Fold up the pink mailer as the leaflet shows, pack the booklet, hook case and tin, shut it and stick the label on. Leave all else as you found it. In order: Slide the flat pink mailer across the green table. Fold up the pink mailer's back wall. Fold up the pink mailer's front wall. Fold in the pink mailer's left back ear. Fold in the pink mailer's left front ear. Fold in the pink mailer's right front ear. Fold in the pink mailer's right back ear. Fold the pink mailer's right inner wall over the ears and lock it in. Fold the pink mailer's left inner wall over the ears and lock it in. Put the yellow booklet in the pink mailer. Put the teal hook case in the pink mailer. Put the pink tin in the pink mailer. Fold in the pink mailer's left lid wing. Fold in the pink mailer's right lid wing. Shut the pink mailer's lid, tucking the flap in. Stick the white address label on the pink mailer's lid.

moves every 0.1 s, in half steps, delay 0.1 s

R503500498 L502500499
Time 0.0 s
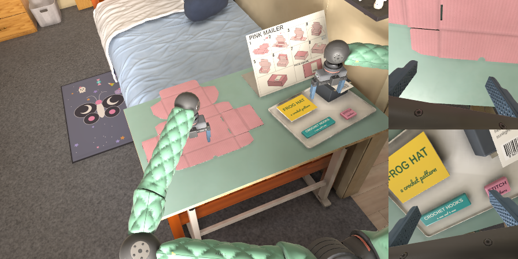C549 R614750508500600500598500522110e735715480 L473751453500600500598500522110e442719332

R502500499 B498502501
L503500498 B493509503
B487517505
B480525508
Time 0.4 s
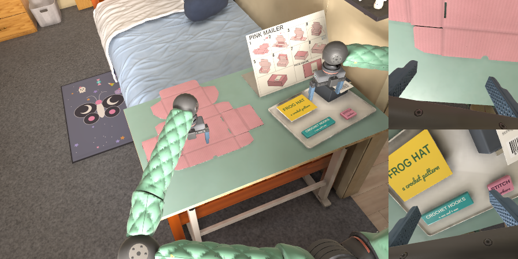C549 R611751506500600500597500522110e733715479 L471751449500600500597500522110e441719329

B474533511
B468539513
B464545514
B461549516
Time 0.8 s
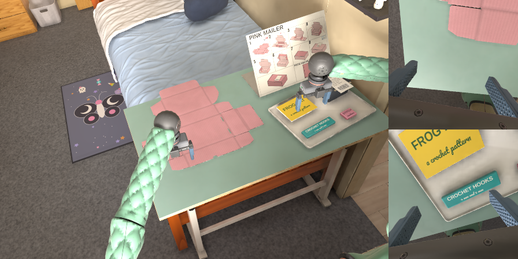C549 R593750490500600500597500526110e718715468 L455751428500600500597500526110e430719310

B459551517
B457552518
B457552518
B459550517
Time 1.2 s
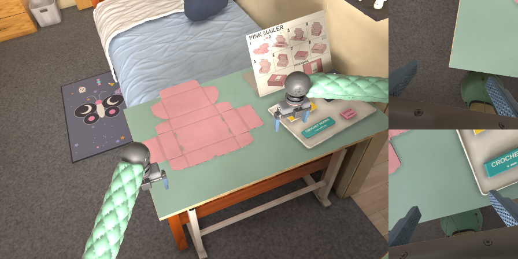C549 R570750468500600500595500530110e693715450 L435751400500600500595500530110e414719278

B462547516
B465544515
B470538513
B475532511
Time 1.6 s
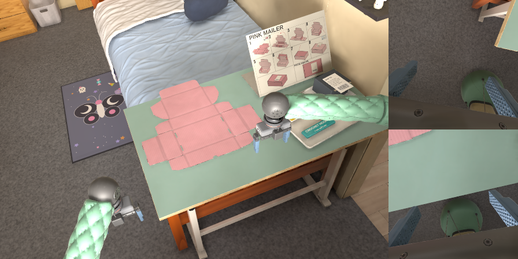C549 R545750441500600500594500535110e672715432 L414751367500600500594500535110e401719247

B481523508
B488515505
hold
hold
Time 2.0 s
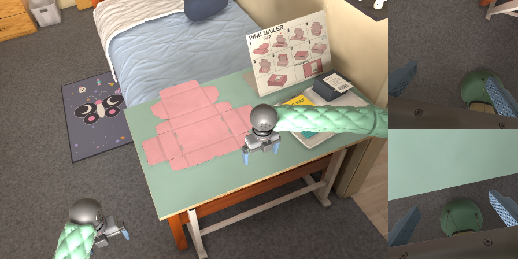C549 R536750431500600500593500537110e661715422 L406751353500600500593500537110e394718231

hold
hold
hold
R503498498 L503498498
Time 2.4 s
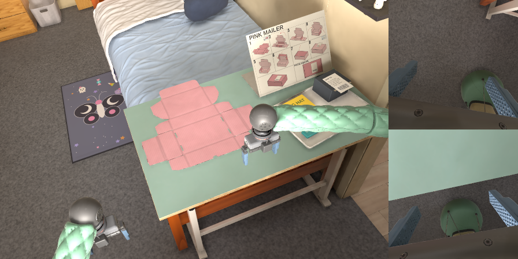C549 R536750431500600500593500537110e660715422 L406751354500600500593500537110e394719230

R504496502e494496502 L503492501e500486510
R503486501e494486502 L503484501e500478510
R503476498e492478503 L503474498e500470510
R503468498e492472503 L503468498e501464509
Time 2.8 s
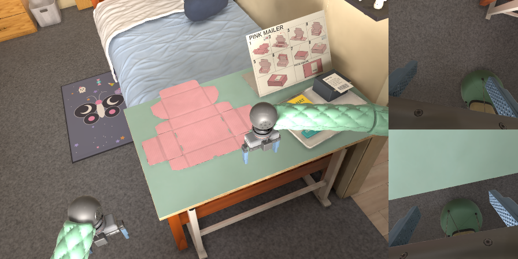C549 R536748431500600500593500537110e660713422 L406749354500600500593500537110e394717230

R502460499e491464501 L502460499e500456510
R502454499e491458501 L502454499e500452510
R503446498e491454501 L503446498e500448510
R503450498e493456500 L503448498e500448510
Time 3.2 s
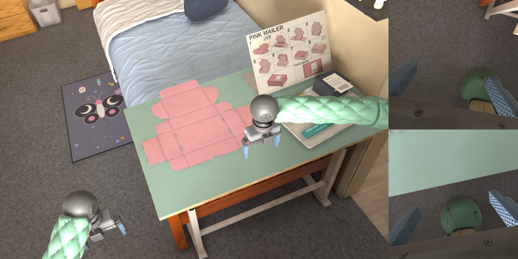C549 R536739431500600500593500537110e660705422 L406739354500600500593500537110e394709230

R503458498e492460503 L503456498e500452510
R503460501e492460503 L503458501e500452510
R503458501e492458503 L503456501e500450510
R503454498e491456501 L503452498e500448510
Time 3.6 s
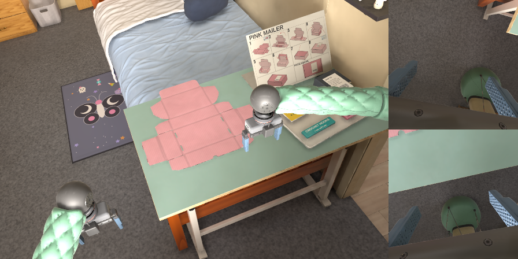C549 R536729431500600500593500537110e660695422 L406729354500600500593500537110e394699230

R503458498e492460503 L503456498e501450509
R503456498e491460501 L503456498e500450510
R502460499e492460503 L502460499e500452510
R502458499e492458503 L502456499e500450510
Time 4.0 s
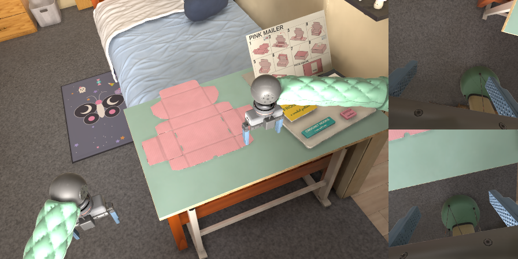C549 R536719431500600500593500537110e660686422 L406720354500600500593500537110e394690230

R504458499e492458503 L503456498e500450510
R504454499e494458502 L503454498e500450510
R503452498e491456501 L503452498e500448510
R503454498e491458501 L503454498e501448512
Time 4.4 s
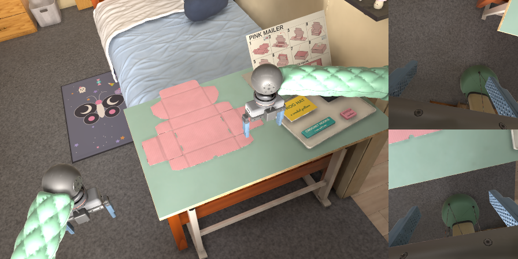C549 R536710431500600500593500537110e660676422 L406711354500600500593500537110e394680230

R503460498e491462501 L504458499e501452512
R502464499e492466503 L503462501e501458512
R502466499e492466503 L502464499e500458510
R504460499e492462503 L503460498e500454510
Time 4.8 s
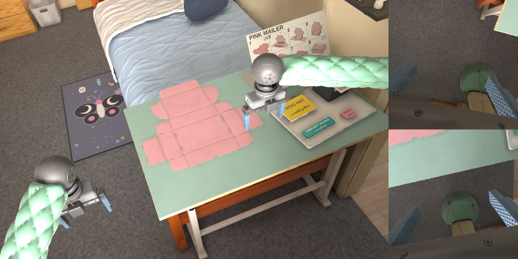C549 R536700431500600500593500537110e660667422 L406701354500600500593500537110e394671230

R504458499e492460503 L503456498e500450510
R503454498e491456501 L503452498e501448512
R503458498e491460501 L503458498e500452510
R503462498e492464503 L503462498e500454510
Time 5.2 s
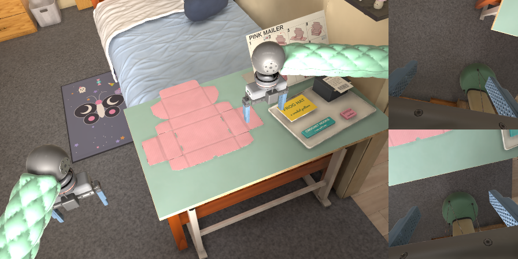C549 R536691431500600500593500537110e660657422 L406692354500600500593500537110e394662230

R502458499e491460501 L504456499e501450512
R503462498e491464501 L504462499e501456512
R503466498e492468503 L503466498e500460510
R504468499e492466503 L503466498e500456510
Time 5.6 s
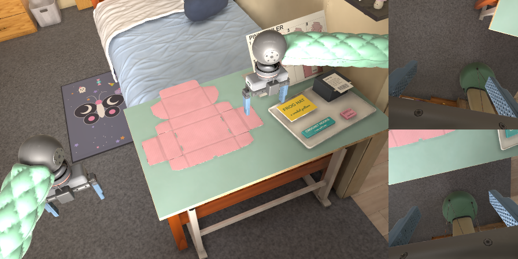C549 R536683431500600500593500537110e660649422 L406684354500600500593500537110e394653230

R504472499e492468503 L503470498e500456510
R503480498e492478503 L503480498e500468510
R502488499e491488504 L502488499e501480512
hold
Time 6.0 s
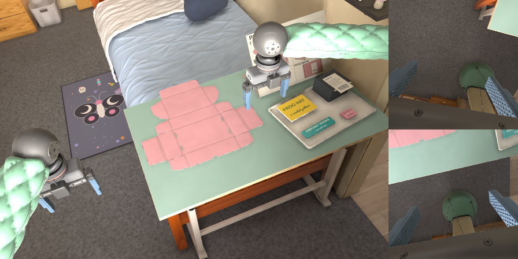C549 R536677431500600500593500537110e661642422 L406678354500600500593500537110e394646230

hold
hold
hold
R503502501495504503460 L497488527501500502460
R502506506487510506460 L489480558504500502460
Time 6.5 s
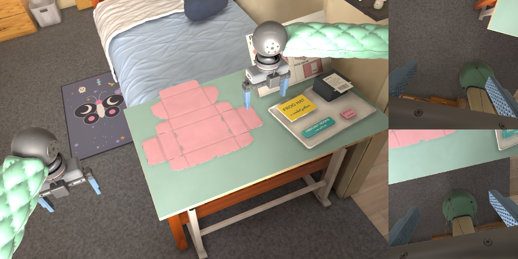C549 R536677431500600500593500537110e660641422 L406678354500600500593500537110e394645230

R501510516482516510460 L485478591506502501460e507444585
R500512517477518513460 L481478610507502503460e512440599
R500512517474522515460 L483482621507502503460e515444611
R498514518471526518460 L490490623507502500460e518454618
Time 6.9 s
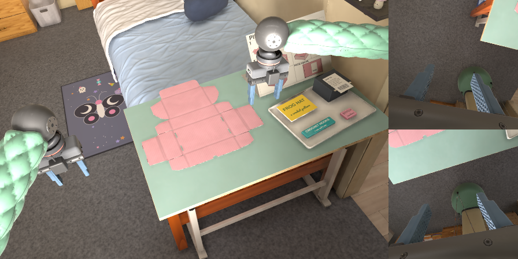C549 R535679434493599488596510527066e662646423 L402674372499600503593500536051e395636244

R498514521468526517460 L498500620509504499470e520466617
R496514519466526518474 L503508621509504499500e523478618
R498512521468526520500 L509516622509504496500e526488623
R499516523468526520500 L515524624508504494500e530496625
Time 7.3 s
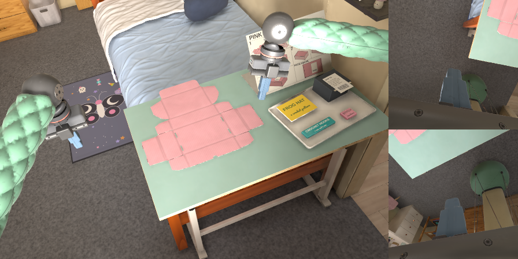C549 R534681439477592468597525504000e666655424 L400673398501600508594497534000e399628267

R498516521469526519500 L521532619508504494500e531506622
R498514521468528517500 L524540617507504493500e534516620
R496514519468526517500 L529550609509504492500e533528618
R496514519468526520500 L533558608508504490500e538536615
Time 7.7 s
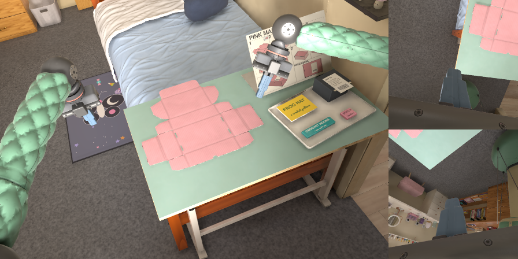C549 R533684443460580456592535481000e672666423 L403679422505599512595491531000e405628291

R498514521468528520500 L537564603506502488500e539544614
R499514523468528517500 L540572597506502488500e540552608
R495514521468526517500 L541578588506502488500e541560603
R495514521469526519500 L542584583506502488500e544566599
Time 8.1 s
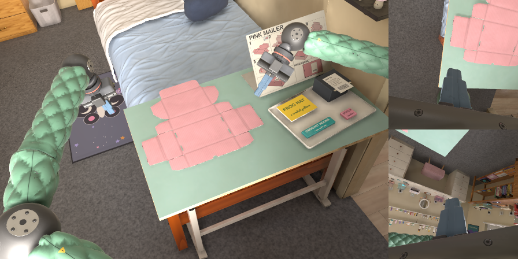C549 R532687448440562448580538454000e677677422 L409692445514598515594482528000e412636312

R496514522468526520500 L546590578505500487500e546572599
R498514521468526520500 L546592570503500486500e550578594
R496516519468528520500 L547602562503500486500e550584587
R496516519468528517500 L547602555503498486500e550586577
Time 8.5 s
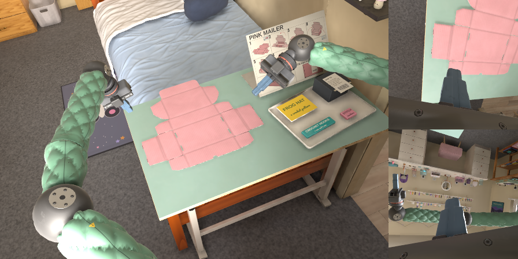C549 R530690454424540449564534431000e683688419 L418710464523596518592472527000e420649329

R494514519468526517500 L549608546501496484500e553590573
R494514519469526519500 L550610541501496484500e555592569
R495514521469526519500 L551612535500496486500e560592566
R496514519470526516500 L552610530500496486500e563590563
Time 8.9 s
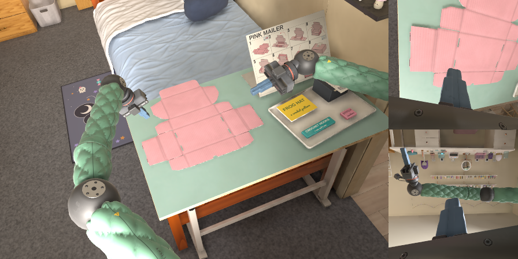C549 R529694459409515461542520412000e687699416 L430735477535592519588461528000e428665341

R496510515476522514500 L552610523500496486500
R497510509482516512500 L547606516499496488500
R496506508485512510500 L537586508499498491500
R496506505487510506500 L526560506498498494500
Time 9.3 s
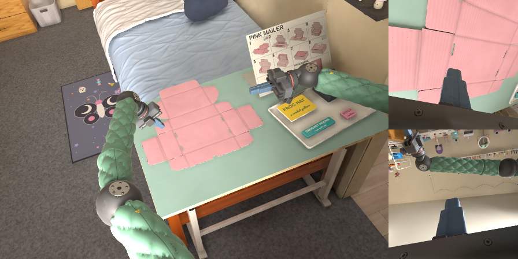C549 R528696463403500474526507404000e690708413 L440759483544588519582452531000e436682349

R498502501 L513530501499498496500
L507510495
hold
hold
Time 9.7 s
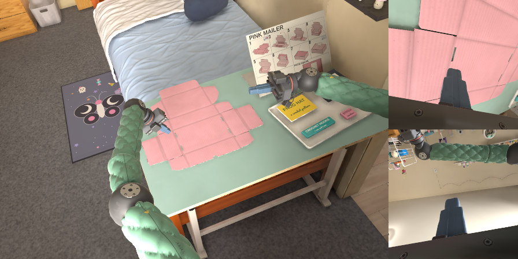C549 R528697464402496478522502402000e690711412 L444767484547586519580450532000e440688352

hold
hold
R498500497 L501500497
R495500493
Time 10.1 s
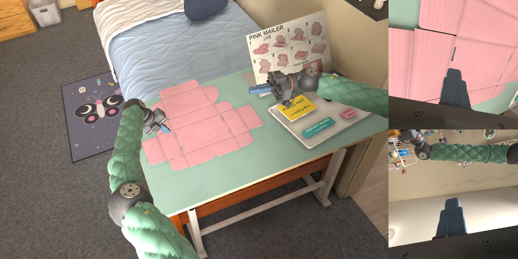C549 R528697464402496478522502402000e690711412 L444767484547587519580450532000e440688352

hold
hold
hold
hold
R497500499498502501500
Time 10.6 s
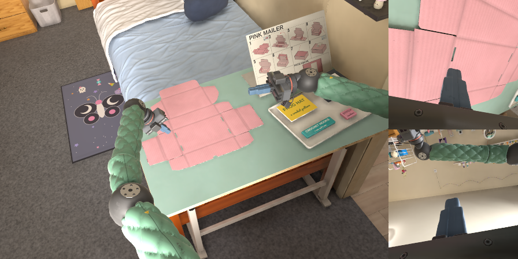C549 R527697464402496478522502402000e690711412 L444767484547587519580450532000e440688352

R493498507492506503500
R489494515488508504500e478504508
R484492526481512504500e475502510
R479492536473518506500e475502510
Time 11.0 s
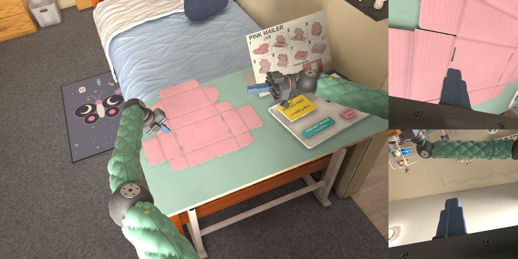C549 R526696465402494481519498402000e689711412 L444767484547587519580450532000e440688352

R476494546466522507500e471506510
R475496556461526507500e468508510
R474504564454530507500e462510512
R476512570450532508500e459512511
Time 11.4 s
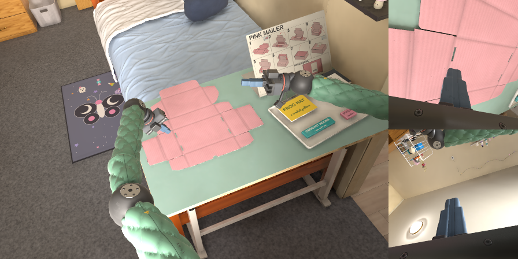C549 R521695476401486500504474404000e685712413 L444767484547587519580450532000e440688352

R477524576444534507500e457510512
R478536578439536506500e455510512
R483550577436538505500e453508513
R488566571435538504500e450510512
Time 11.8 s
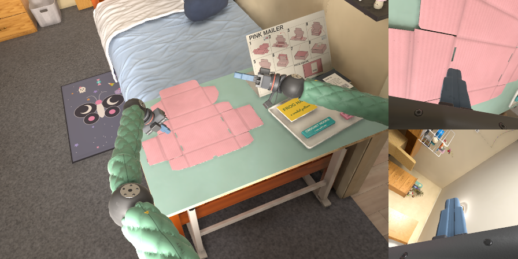C549 R516700493405488529485437424000e679713415 L444767484547587519580450532000e440688352

R493582563432538500500e452508511
R496590551431538499500e452504511
R498600540432538496500
R503606525432538493500
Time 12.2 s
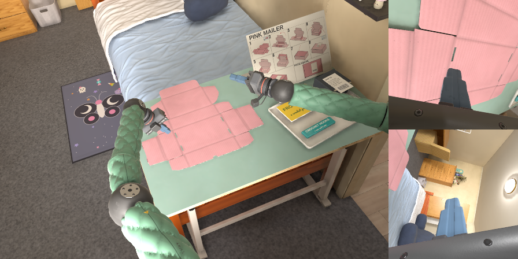C549 R514716507417508555471409470000e671715417 L444767484547587519580450532000e440688352

R503608508434536492500
R508608494437534490500
R508604480440532490500
R510592472446528489500
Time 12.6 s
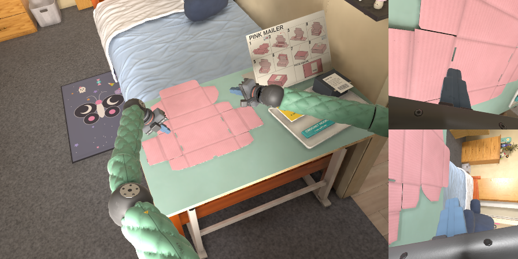C549 R515737511432537563466408518000e664716418 L444767484547587519580450532000e440688352

R511582466452524487500
R511570463457520486500
R510560462462518487500
R507548464468516488500e465500505
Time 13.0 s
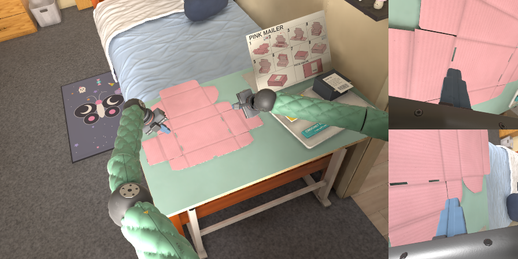C549 R517757504450568553466428561000e658717419 L444767484547587519580450532000e440688352

R507536471476512490500e472496505
R507526475483508492500
R506516484488504496500
R502506492494502499500
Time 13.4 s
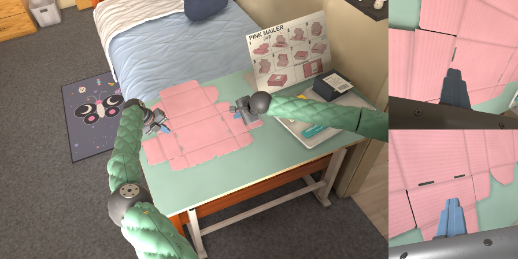C549 R518766498460581543468443576000e655717419 L444767484547586519580450532000e440688352

R501500497
hold
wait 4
R503498498
hold
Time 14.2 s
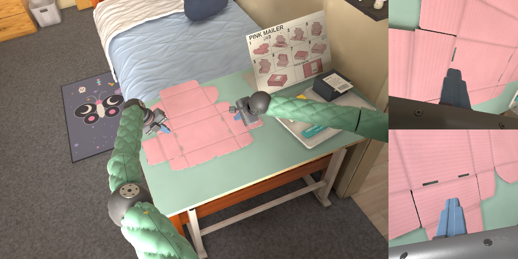C549 R519767497461582542469446578000e655717419 L444767484547587519580450532000e440688352

R502500499
hold
hold
R504522499 L504520499
R506542501 L508542502500502500500e560538539
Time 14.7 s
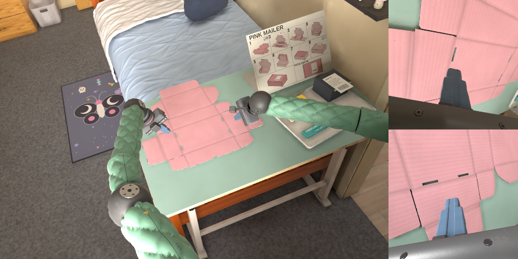C549 R519767497461582542469445578000e655717419 L444767484547586519580450532000e440688352

R506550501500502500500 L508550502
R506546501 L506542501
R503538498 L504538495
R502530496 L503530493
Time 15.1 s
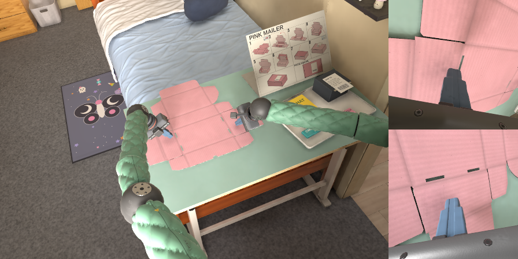C549 R520776498461582542470446578000e654721418 L445776485547586518580450532000e446694355

R503518493 L503516491
R505510489 L505506487
R508508480 L507508478
R510508472499500498500 L510508472
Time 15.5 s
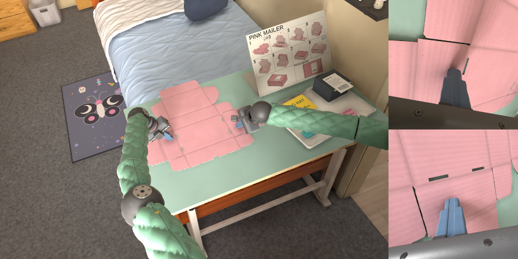C549 R520779497461582543470445578000e655723417 L445779484547586519580450531000e446696355

R513508462 L514508461
R515508455 L519508453
R518508449e519504496 L521508446e469490473
R517510444e521504495 L521508442
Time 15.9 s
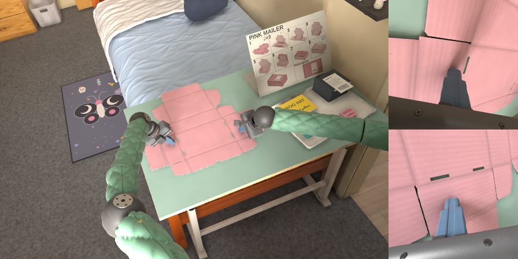C549 R523779491461581543470445577000e660724416 L447779478547586519581450531000e435693347

R520510440 L523508438
R522510436 L522508434
R522510434 L524508433
R523510431 L526508431e470488467
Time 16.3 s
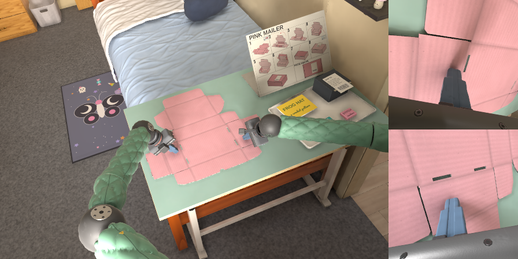C549 R527779478461581543470444577000e667725414 L452779465546586519581450531000e424688336

R523510431 L524508433
R524510433 L526508431
R524510433 L526508431
R523508435 L524508433
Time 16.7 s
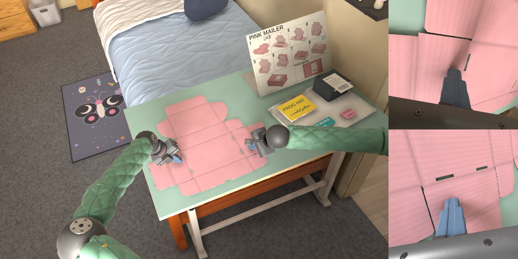C549 R532779464461582543469445578000e675726411 L457779451546586519581450531000e416683326

R520510438 L523510438e482494474
R520510440 L521508439e484492477
R519510446 L520508445e488496482
R518510451e511502495 L518508451
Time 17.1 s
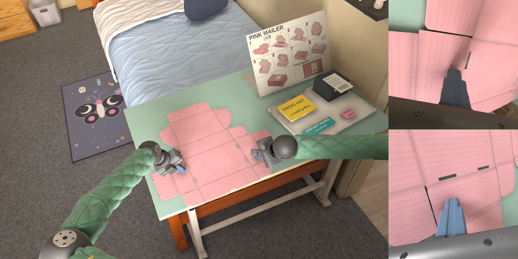C549 R536779452461581543470445577000e681728408 L461779439547586519581450531000e410680317

R513508459 L516510460
R512508465 L514510464
R509510474 L511508473
R508508483 L508506480
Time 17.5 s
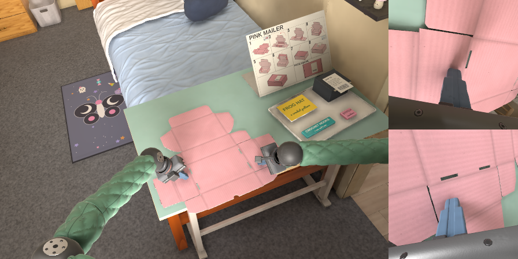C549 R539779445461581543470445577000e685728407 L463780432547586519581450531000e406678312

R504498488 L505498489
R499488488500500500500 L502488496496498498500
R491480472516500506500 L491470504485486489500
R482476449532500512500 L477458513470474477500
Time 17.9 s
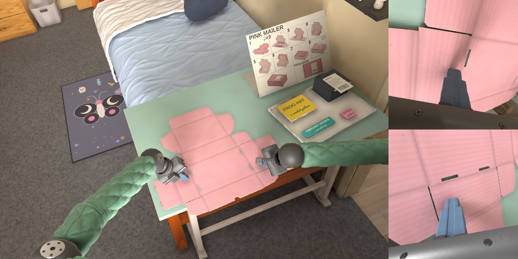C549 R538778443461581544470443577000e685728407 L464778431548586517579449534000e406677310

R470480431537500516500 L469458522461466468500e516512527
R459486426537500516500 L465464527459462465500e522518539
R450494423532500512500 L461470534457462466500e526534541
R442500419527500511500 L458478541457462466500e529562538
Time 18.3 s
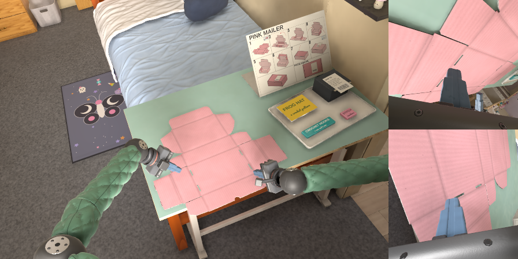C549 R531773429453562563477423559000e683737403 L456769436564577509554448567000e407678313

R438504417527500511500 L455486543457460466500e532588536
R436504418527500511500 L453488542458460463500e537596540
R437502419524500510500 L453490542459460465500e544594543
R440504420524500510500 L456490542457460466500e552594547
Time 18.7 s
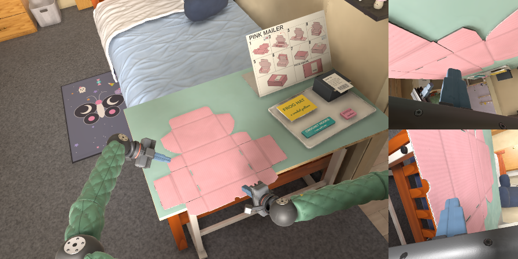C549 R519774414450547572482413545000e670750399 L447765444578562507523462589000e412693319

R444504422527500511500 L458488541460462467500e557582548
R448510421527500511534 L462490536462466470500e561572550
R480522443524500510500 L472492529471472476500e552552544
R512534465521500510500 L482496520479480483500e544534540
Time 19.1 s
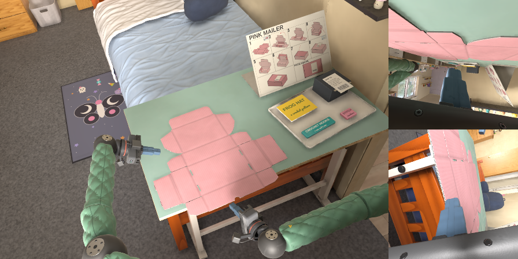C549 R506775395447527580490404526000e655762393 L436762454589543514488492599000e421709326

R519526485515500504500 L492498510e534520532
L502498503496496498500e524508525
R502500499
hold
